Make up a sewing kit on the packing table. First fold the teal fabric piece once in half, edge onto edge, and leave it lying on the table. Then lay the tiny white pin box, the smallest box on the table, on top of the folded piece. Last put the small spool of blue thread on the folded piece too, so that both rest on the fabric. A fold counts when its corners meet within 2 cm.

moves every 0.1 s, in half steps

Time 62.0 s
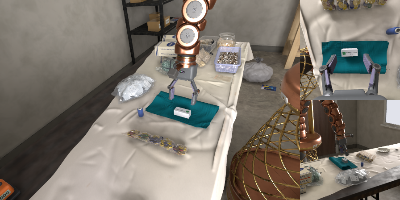C535 R520591384488598483415499552074e559478397

R426454512505546485500e463488461
R402482507507556485500
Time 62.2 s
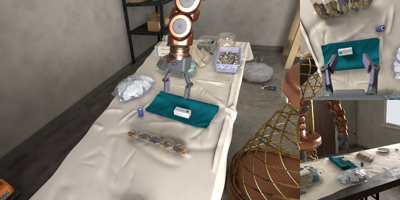C535 R513586385491599486424503565071e556477393

R400496506509558486500
R403506504508556488500
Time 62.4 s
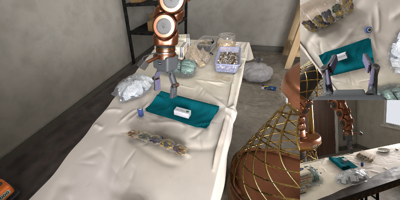C535 R503585386494599491439504579071e548480389

R409510502509554491500
R415512502508550493500
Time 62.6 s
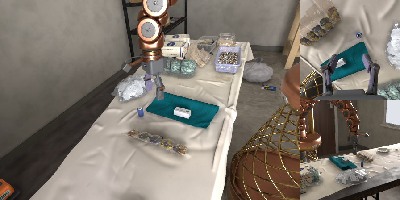C535 R493586386497600495456504590071e541486386

R424512502507544494500
R438510506506538496500e453546498
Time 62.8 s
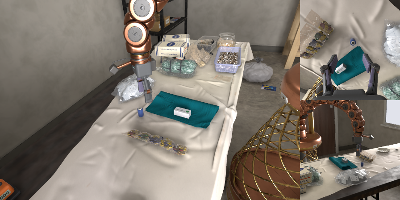C535 R485587386499600498471502596071e536492386

R461508504505526498500e468530494
R479506503
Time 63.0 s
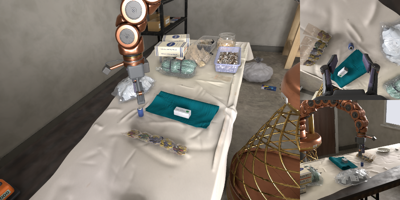C535 R480587386500600499480501598071e532495386

hold
hold
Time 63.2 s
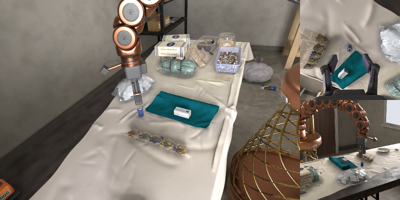C535 R479588387500600500483500598071e531496386

R502500501
R502506501500500500484
